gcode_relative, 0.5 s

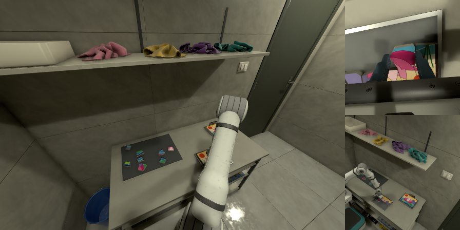R 379 -372 47, 0 0 -100, 11 99 0, 45. Base. Camera 5 115 824, 76 -32 -56, -39 -92 0

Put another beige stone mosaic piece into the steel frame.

G91 G1 X0.3 Y0.6 Z-7.3 A0.0 B0.0 C0.0 S40.6
